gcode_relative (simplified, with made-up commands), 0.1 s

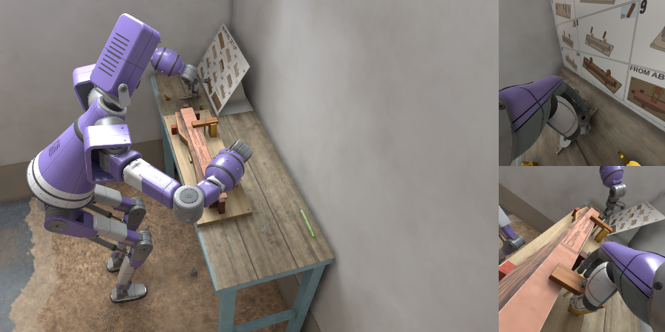R 477 -160 887, -1 -1 -100, -2 100 -1, 44, tips 15 17 124, 24 76 125, 6 76 125, -10 40 65. L 510 473 797, 0 0 -100, -31 -95 0, 18, tips 15 -31 123, 24 -64 125, 5 -63 124, -10 -40 59. Base. Camera 109 -1254 2107, 28 64 -72, 94 -33 7

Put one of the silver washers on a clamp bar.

T1 G91 G1 X0.0 Y0.0 Z0.5 A0.0 B0.0 C0.0 S44.2
T2 G91 G1 X-0.4 Y-0.3 Z6.0 A0.0 B0.0 C0.0 S2.4
